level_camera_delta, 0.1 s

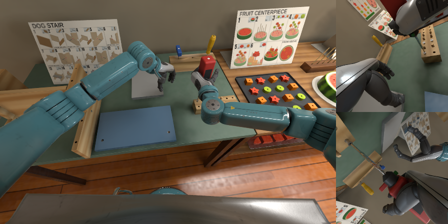R 170 368 457, 60 2 80, -80 -2 60, 6, tips 9 17 125, 20 42 107, 5 34 97. L -8 452 457, 0 100 1, -62 0 -79, 59, tips 16 -10 124, 21 -83 125, 4 -83 125. Base. Camera 1367, 0 83 56, 100 0 0

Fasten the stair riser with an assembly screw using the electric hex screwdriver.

R500503500500500500494t501528497i499491494m500495494 L500500500500500500499t500500500i500500501m500500501 B500500500
